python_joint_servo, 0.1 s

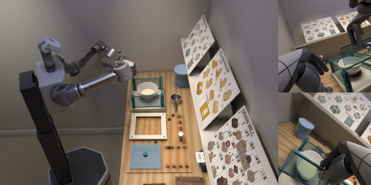R joints 102 32 -88 116 66 -101 128, 608 19 270, 9 -7 -99, 90 -43 11, 0, tips 17 42 134, 26 56 136, 7 58 135, -11 46 60. L joints 16 43 7 127 72 -68 13, 588 265 236, 19 -53 -83, -81 40 -44, 40, tips 14 -23 134, 26 -79 135, 7 -79 135, -11 -43 71. Torso joints 772. Base. Camera 139 -1576 1432, 24 74 -63, 93 -35 -6
right.servo_j([1.781, 0.566, -1.537, 2.021, 1.149, -1.759, 2.239])
right.gripper.move(0.000)
right.move_thumb(0.017, 0.042, 0.134)
right.move_index(0.026, 0.056, 0.136)
right.move_middle(0.007, 0.058, 0.135)
right.move_ring(-0.011, 0.046, 0.060)
left.servo_j([0.285, 0.742, 0.116, 2.225, 1.259, -1.195, 0.229])
left.gripper.move(0.040)
left.move_thumb(0.014, -0.023, 0.134)
left.move_index(0.026, -0.079, 0.135)
left.move_middle(0.007, -0.079, 0.135)
left.move_ring(-0.011, -0.043, 0.071)
torso.move(0.772)
base.move(0.000, 0.000, 0.000)

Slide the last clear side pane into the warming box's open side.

right.servo_j([1.782, 0.568, -1.536, 2.020, 1.149, -1.758, 2.235])
right.move_thumb(0.016, 0.058, 0.128)
right.move_index(0.024, 0.047, 0.132)
right.move_middle(0.006, 0.052, 0.133)
right.move_ring(-0.011, 0.045, 0.061)
